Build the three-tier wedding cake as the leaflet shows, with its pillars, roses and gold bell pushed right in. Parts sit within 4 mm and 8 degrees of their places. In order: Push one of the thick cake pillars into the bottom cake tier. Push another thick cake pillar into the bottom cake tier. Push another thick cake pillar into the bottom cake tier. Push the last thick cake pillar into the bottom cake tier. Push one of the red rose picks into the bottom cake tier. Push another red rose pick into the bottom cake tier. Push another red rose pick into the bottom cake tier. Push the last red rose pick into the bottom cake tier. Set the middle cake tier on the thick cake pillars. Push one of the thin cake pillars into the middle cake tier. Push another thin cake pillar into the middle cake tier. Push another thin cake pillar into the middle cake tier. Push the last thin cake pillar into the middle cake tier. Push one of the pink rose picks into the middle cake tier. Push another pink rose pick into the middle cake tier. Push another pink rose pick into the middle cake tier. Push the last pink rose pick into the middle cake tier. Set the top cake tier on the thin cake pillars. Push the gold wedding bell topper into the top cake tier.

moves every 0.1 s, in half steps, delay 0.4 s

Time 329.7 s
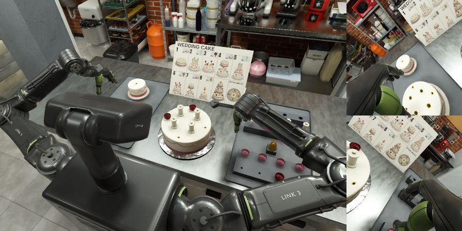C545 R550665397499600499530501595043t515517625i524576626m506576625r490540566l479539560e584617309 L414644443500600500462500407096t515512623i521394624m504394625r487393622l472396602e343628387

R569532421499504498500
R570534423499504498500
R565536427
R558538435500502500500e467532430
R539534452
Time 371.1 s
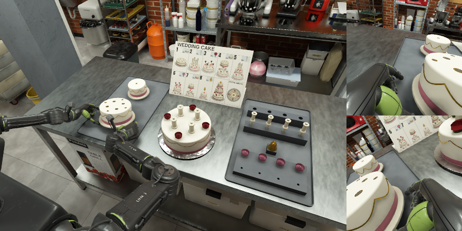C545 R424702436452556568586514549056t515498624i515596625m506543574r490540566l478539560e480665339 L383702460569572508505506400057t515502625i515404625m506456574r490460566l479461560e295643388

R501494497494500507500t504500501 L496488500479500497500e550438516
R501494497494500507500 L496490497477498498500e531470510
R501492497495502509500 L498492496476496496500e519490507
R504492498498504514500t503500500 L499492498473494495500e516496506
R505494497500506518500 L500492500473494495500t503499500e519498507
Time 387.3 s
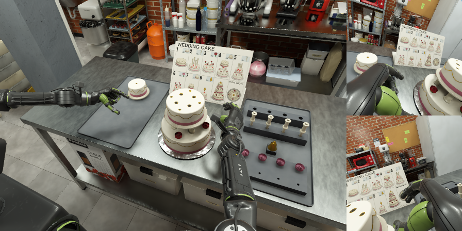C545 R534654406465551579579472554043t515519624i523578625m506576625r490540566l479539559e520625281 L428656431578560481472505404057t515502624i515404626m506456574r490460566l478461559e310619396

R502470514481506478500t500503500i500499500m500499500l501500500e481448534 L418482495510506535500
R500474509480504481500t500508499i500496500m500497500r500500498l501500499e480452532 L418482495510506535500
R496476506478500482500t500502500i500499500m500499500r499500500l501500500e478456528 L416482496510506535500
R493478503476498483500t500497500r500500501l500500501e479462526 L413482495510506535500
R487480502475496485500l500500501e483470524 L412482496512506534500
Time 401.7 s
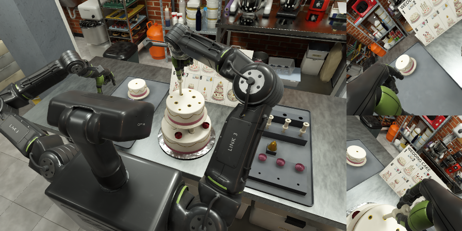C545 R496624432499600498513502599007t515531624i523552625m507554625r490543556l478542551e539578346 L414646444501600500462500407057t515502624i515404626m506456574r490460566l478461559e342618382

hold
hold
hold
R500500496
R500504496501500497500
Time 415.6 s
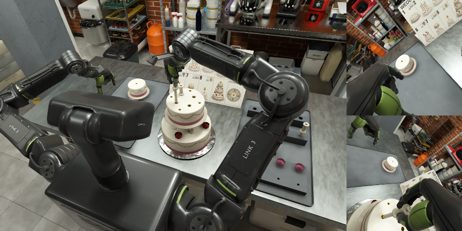C545 R490623418503600503461499592006t515533624i524553624m506557626r490543556l478542551e551579338 L414646444501600500462500407057t515502624i515404626m506456574r490460566l478461559e342618382

R501508497
R501508497
hold
hold
hold
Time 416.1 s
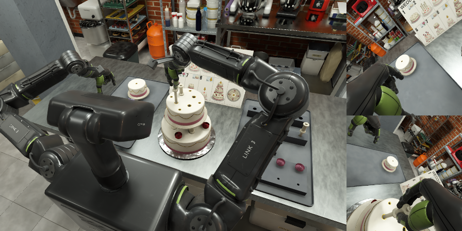C545 R490626418503600504461498592006t515533624i524553625m506556626r490543556l478542551e551579338 L414646444501600500462500407057t515502624i515404626m506456574r490460566l478461559e342618382

hold
hold
R505498496
hold
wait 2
R500516496
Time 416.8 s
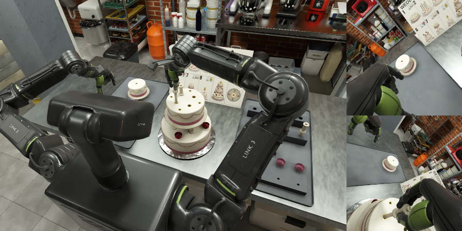C545 R490627418503600503461498592006t515533624i524553625m506556625r490543556l478542551e551580338 L414646444501600500462500407057t515502624i515404626m506456574r490460566l478461559e342618382

R498534496
R499546498
R501550497
R501542497e498504505
R501528497
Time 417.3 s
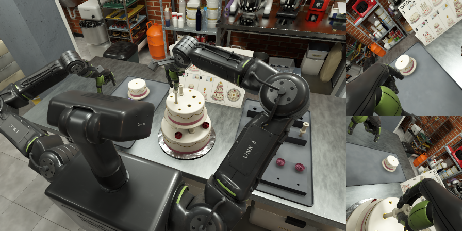C545 R490627418503600504461498592006t515533624i524553625m506556625r490543556l478542551e552580338 L414646444501600500462500407057t515502624i515404626m506456574r490460566l478461559e342618382

R501516497
R501512497
R501508497
hold
Rt499509498m500492497
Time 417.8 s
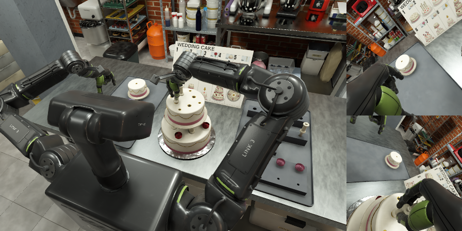C545 R490639418503600503461498592006t515533624i524553625m506556625r490543556l478542551e552582340 L414646444501600500462500407057t515502624i515404626m506456574r490460566l478461559e342618382

Rt499510497i499498500
R503500496t499508497m500494497
Rt500503499i500499500m500498499
R503498496t500499500i500501499m500501499
Rt500497500i500504499m500503499
Rt500495500i500506500m500505500
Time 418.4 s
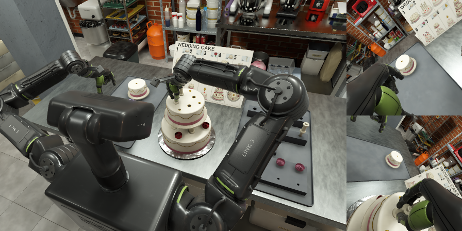C545 R490642418503600504461498592006t515533624i524553625m506556625r490543556l478542551e552582340 L414646444501600500462500407057t515502624i515404626m506456574r490460566l478461559e342618382

Rt500486500i501518500m500515500r500500503l501498502
R501496497t500490501i500516501m500513501r500499504l500499503
Rt500495500i500510500m500508500r500498507l500498506
Rr500499504
R501494497t500501500r500501503l500500503
R501478497r500500502l501500502
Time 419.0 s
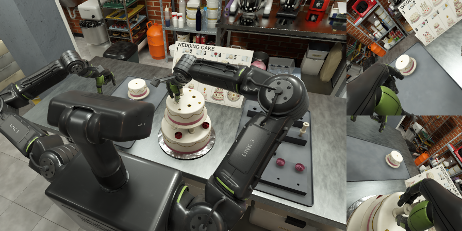C545 R490642418503600503461498592021t515526624i524561625m506564625r490542557l478541552e552582340 L414646444501600500462500407057t515502624i515404626m506456574r490460566l478461559e342618382

R505458496r500499503
R520448495
R541450494500502500500l500500501
R572474492500504500500i500500501e535508470
R599500493500504500500e549520463
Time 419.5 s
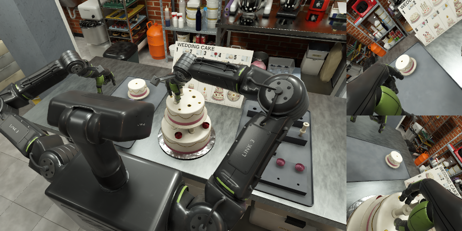C545 R490640418503600504461498592035t515521624i524571625m506572625r490541564l478540558e552582340 L414646444501600500462500407057t515502624i515404626m506456574r490460566l478461559e342618382

R609516492498506501500e554532463
R609522492498506501500e552538464
R606524494500506500500e548538466
R603524493500506500500e544536466
R603528493500508500500e538536469
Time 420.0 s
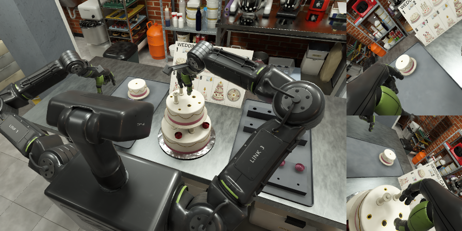C545 R504632417503600504463498593035t515521624i524572626m506572625r490540566l479539559e560584333 L414646444501600500462500407057t515502624i515404626m506456574r490460566l478461559e342618382

R605530492498508501500e535538470
R607528491498508501500e531538472
R605528492498508501500e526536475
R605528492500508500500e523534478
R605528492500508500500e520534482
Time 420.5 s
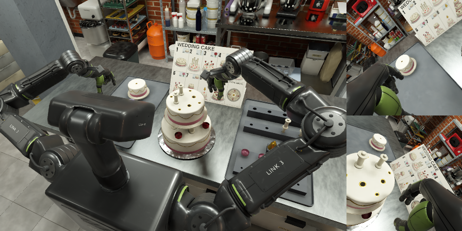C545 R533639416503600503469498595035t515521624i524571626m506572625r490540566l479539559e573594323 L414646444501600500462500407057t515502624i515404626m506456574r490460566l478461559e342618382

R603526493500508500500e516532488
R601528494500506500500e513528494
R603528493500506500500
R603530493498508501500
R603532493498508501500
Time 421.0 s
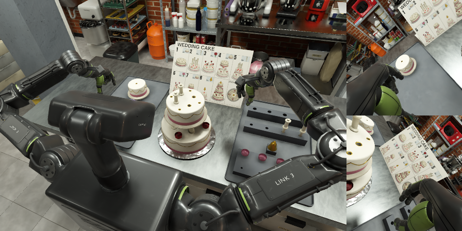C545 R562647415502600502476499597035t515521624i524571626m506572625r490540566l479539559e580604316 L414646444501600500462500407057t515502624i515404626m506456574r490460566l478461559e342618382

R599532495500506500500
R595534495500504500500e500524522
R584536495500504500500e497522526
R558532497e497520521
R533528495500502500500
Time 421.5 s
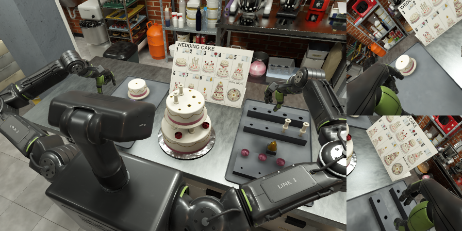C545 R590656413501600500483500599035t515521624i524571626m506572625r490540566l479539559e583612316 L414646444501600500462500407057t515502624i515404626m506456574r490460566l478461559e342618382

R514514498
R504502498
hold
hold
hold
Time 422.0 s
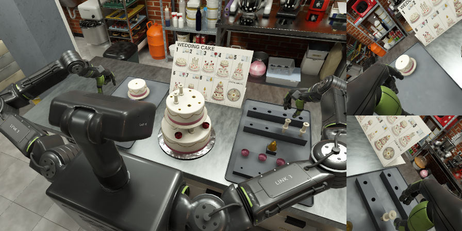C545 R609665413500600500486500599035t515521624i524571626m506572625r490540566l479539559e583618321 L415646444500600500462500407057t515502624i515404626m506456574r490460566l478461559e342618382

hold
R497498499
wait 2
R496496497
hold
R499500498
R498520496
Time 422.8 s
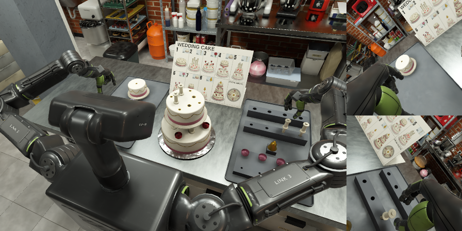C545 R609666413500600500486500599035t515521624i524571626m506572625r490540566l479539559e583619322 L414646444500600500462500407057t515502624i515404626m506456574r490460566l478461559e342618382

R498540496
R500552496
R499554498t500505500i500493500m501496500
R498550496
R498540496t500505500i500493499m500496500
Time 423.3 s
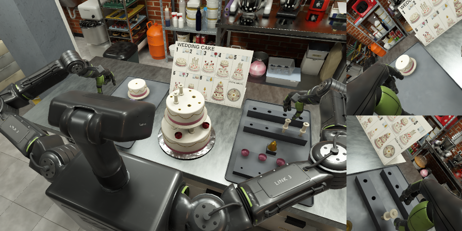C545 R609668413500600500486500599035t515521624i524571626m506572625r490540566l479539559e583619321 L414646444501600500462500407057t515502624i515404626m506456574r490460566l478461559e342618382

R499520498t500505500i500493499m500495500
Rt500504500i500494500
Rt500505500m500495500
Rt500504500i500495500m500495500
Rt500505500i500494500m500495500
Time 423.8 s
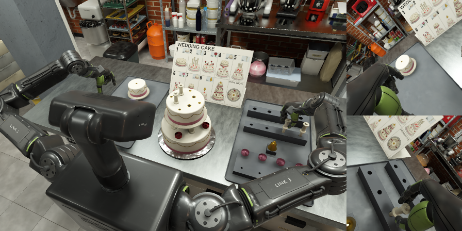C545 R609681412500600500486500599025t515526624i524564626m507568625r490540566l479539559e584626321 L414646444500600500462500407057t515502624i515404626m506456574r490460566l478461559e342618382

Rt500505500i500494500m500495500
Rt500505500i500494500m500495500
Rt500504499i499498499m500499499
Rt501509497i498497498m499497498r500500498l500500498
Rt502514494i497494496m499496497r500500497
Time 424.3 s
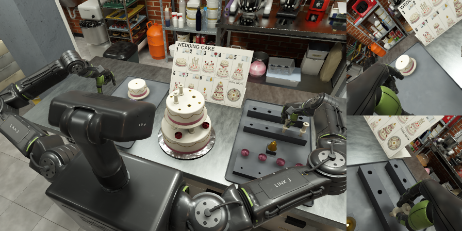C545 R609682412500600500486500599009t515533625i524555626m507560625r490540566l479539559e584626321 L414646444501600500462500407057t515502624i515404626m506456574r490460566l478461559e342618382

R499494498t501510496i500500498m500496498r500500497l501500497
R499478498t499507498i500499499m500493498r500500497e496484502
R498456496t498503500i501499500m500494499r500500497l501501498
R496438497r500500497l500500498
R496428497500502500500r500501498l500500498
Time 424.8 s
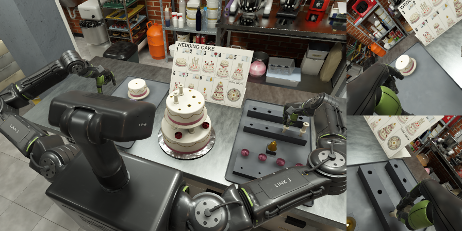C545 R609682412500600500486500599002t516537624i522549625m506560625r490540564l478539558e584626321 L414646444501600500462500407057t515502624i515404626m506456574r490460566l478461559e342618382

R487414500r500501498l500501498
R473406499500504500500
R453408503500506500500e491452491
R434416505500506500500e490450489
R419428507500506500500t499506498r500501500e489456492
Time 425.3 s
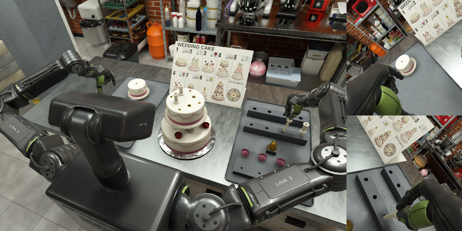C545 R609668412500600500487500599002t516536624i524549624m506559626r490541560l479540554e583620321 L414646444500600500462500407057t515502624i515404626m506456574r490460566l478461559e342618382

R411438509500506500500t499507498i499499500m500494497r499501499e488460494
R406448512500508500500t499508498l500500499e487464500
R403452511500508500500t499509497i499498499m500493496r500501498l500501498e482460504
R401458510500508500500t499510497m499492497r500501498e479460508
R401460510500508500500t499511496i499497499m499491496e477460513
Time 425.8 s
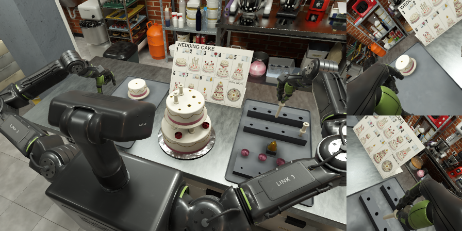C545 R595648414500600501492499600002t516536624i524549624m506559626r490541559l479541553e581608317 L414646444500600500462500407057t515502624i515404626m506456574r490460566l478461559e342618382

R399462511500508500500e474458519
R401464510501508502500e468458522
R399464511501508502500t499509497i500498499
R399464511500508500500t499510497
R399464511500506500500t498506498i500499500m500493497
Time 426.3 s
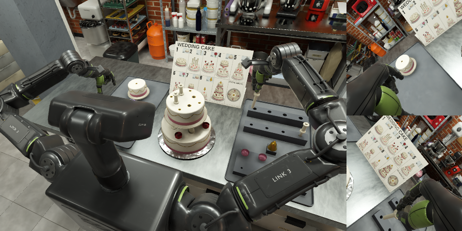C545 R566635418501600500500500600001t516538624i522548624m506559626r490543556l478542551e577598318 L414646444501600500462500407057t515502624i515404626m506456574r490460566l478461559e342618382

R399466511501506502500t498504499i500501500m500494497e449456533
R398466509501506502500t498504499r500500501l500499501e442454532
R398468509500506500500e439458534
R402474509500506500500m500495498r500500502l501499501
R411480509500506500500l501500501
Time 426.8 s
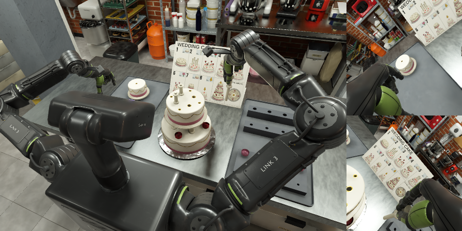C545 R538626421500600500507500600001t515537624i523548625m506559626r490543556l478542551e567587325 L414646444501600500462500407057t515502624i515404626m506456574r490460566l478461559e342618382

R435494507
R459504502501502502500
R484506499
hold
hold
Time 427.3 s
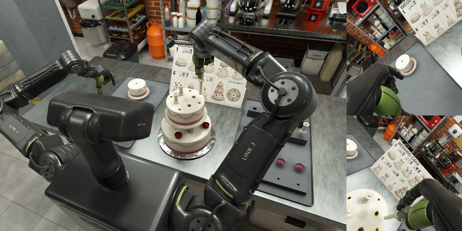C545 R512619425501600500512500599002t515536625i523549624m506559626r490543558l479541553e551576334 L414646444501600500462500407057t515502624i515404626m506456574r490460566l478461559e342618382

hold
hold
hold
hold
hold
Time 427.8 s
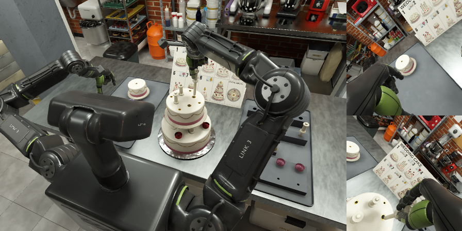C545 R509620425500600500513500599002t515536625i523549624m507559626r490543559l479541553e548576336 L414646444500600500462500407057t515502624i515404626m506456574r490460566l478461559e342618382

R504498494
hold
hold
R501498497
R499500498501500497500
R497504499
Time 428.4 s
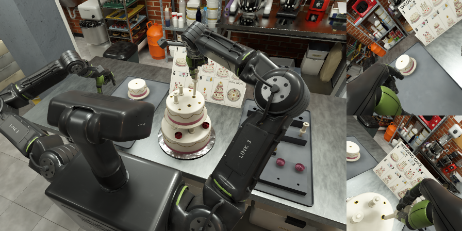C545 R509620425500600500513500599002t515536625i523549624m507559626r490543559l479541553e548576336 L414646444501600500462500407057t515502624i515404626m506456574r490460566l478461559e342618382

R496506500500500496500
R496506500500500496500
R495506498502500495500e486492502
R495506498
R496506497501500497500
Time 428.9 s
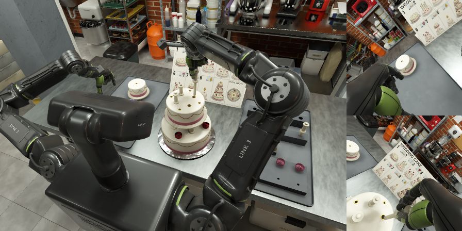C545 R508621425501600501513499599002t515536625i523549624m507559626r490543559l479541553e548575336 L414646444501600500462500407057t515502624i515404626m506456574r490460566l478461559e342618382

R499510498
R501510497
R503510496
R503508496
R501508497
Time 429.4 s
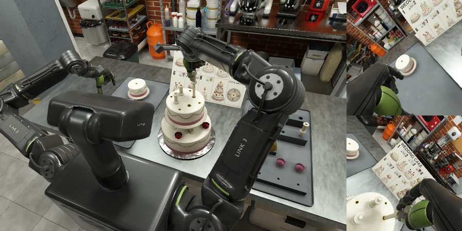C545 R507623426505600501513498599002t515536625i523549624m507559626r490543559l479541553e545574337 L414646444501600500462500407057t515502624i515404626m506456574r490460566l478461559e342618382

R501504497
hold
R501498497
hold
hold
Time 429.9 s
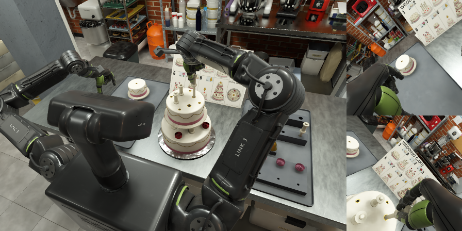C545 R507626426505600501513498599002t515536625i523549624m507559626r490543559l479541553e546575337 L414646444501600500462500407057t515502624i515404626m506456574r490460566l478461559e342618382

R500516496t500505498m500494497r500499500
R500534496
R503548496e503506507
R503550496e502506508
R500540496e502508508
R501528497e501508506
R501518497
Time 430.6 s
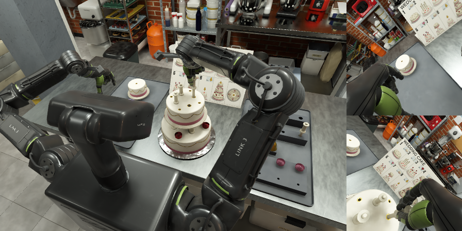C545 R507631426505600501513498599002t515536624i523549624m507558625r490542559l479541553e546576338 L414646444501600500462500407057t515502624i515404626m506456574r490460566l478461559e342618382

R503512496
R503506496
hold
Rt500506499
Rt500508499i500499500m499494498
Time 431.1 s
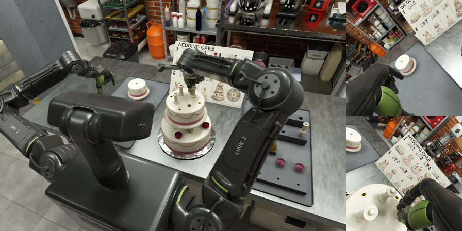C545 R507640426505600501513498599002t515536624i523549624m507558625r490542559l479541553e547578340 L414646444501600500462500407057t515502624i515404626m506456574r490460566l478461559e342618382

Rt500506499m499495498r500501499
R501498497t500502499m500498499r500500499
R501496497t499498499i500501500m501501500r500499500
Rt499496499i500504500m501503500r500499501
Rt499495500i500506500m500505500
Rt500486500i501518501m500514500r500500502l500499502
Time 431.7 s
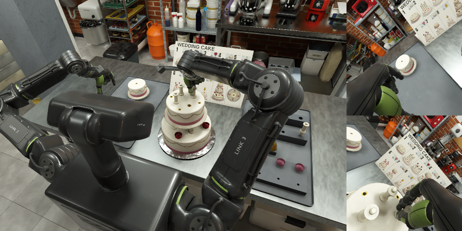C545 R507641426505600501513498599002t516536625i523548624m507558625r490542558l479541553e547578340 L414646444501600500462500407057t515502624i515404626m506456574r490460566l478461559e342618382

Rt500489500i501519501m499511500
Rt500493500i500515501r500500502l501498503
Ri500507500m499501500r500500502l501498503
R503494496r500500502
R502476495r500500502l500500502
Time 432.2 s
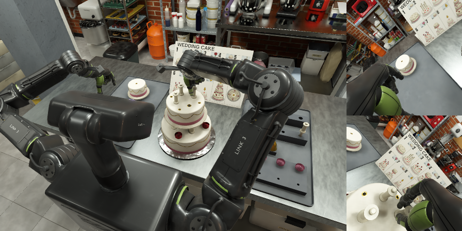C545 R507641426505600501513498599017t515529624i523556625m507566625r490541559l479541554e547578340 L414646444501600500462500407057t515502624i515404626m506456574r490460566l478461559e342618382

R505458496r500500502
R521448492r500500502l500500501
R541452489r500500502l500500501
R573474485501502502500e537504467
R597500480501504502500r500499501e550514461
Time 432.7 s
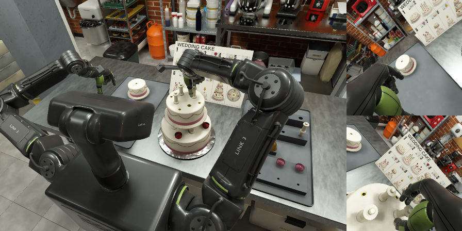C545 R507641426505600501513498599035t515522624i524571625m506572625r490541563l479538557e547577339 L414646444501600500462500407057t515502624i515404626m506456574r490460566l478461559e342618382

R607516478501504502500e557526462
R608524480500504500500e558532464
R606528481498504501500e552534464
R603528480499504503500e547536464
R601528481501506502500e551548467
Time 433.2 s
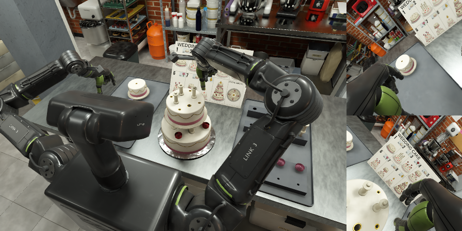C545 R521631423505600501514498599035t515522624i524572625m506572625r490541565l479539559e555578332 L414646444501600500462500407057t515502624i515404626m506456574r490460566l478461559e342618382

R603528480e552554471
R605530479500504500500
R606528481499506503500
R603530480499506503500
R601528481500506500500
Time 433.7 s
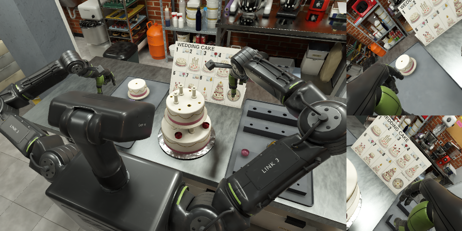C545 R550639419503600501519498598035t515522624i524572625m506572625r490540566l479539559e570589321 L414646444501600500462500407057t515502624i515404626m506456574r490460566l478461559e342618382

R601528481500504500500e517530481
R603528480500504500500e515530484
R601528481500506500500e514532491
R601532481501506502500e512530497
R600532481501504502500e508526503
